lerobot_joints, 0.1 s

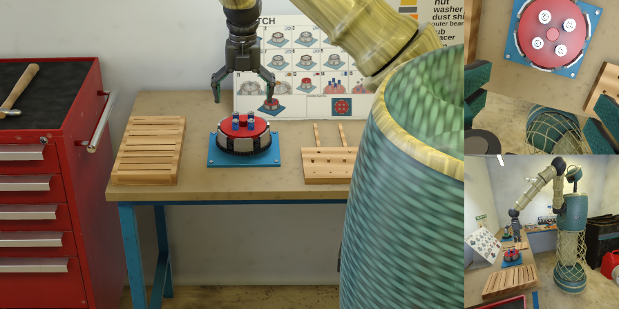R joints 130 2 -51 110 55 -47 -12, 560 -622 191, 1 1 -100, -95 -31 -1, 112. Torso joints 725. Base. Camera 103 688 895, 30 -80 -53, -94 -34 -3
{"j1.pos": 129.5, "j2.pos": 1.6, "j3.pos": -51.5, "j4.pos": 110.4, "j5.pos": 55.1, "j6.pos": -47.0, "j7.pos": -11.6, "grip.pos": 100, "t1.pos": 725.0, "forward.pos": 0.0, "left.pos": 0.0, "turn_left.pos": 0.0}

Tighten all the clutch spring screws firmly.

{"done": true}
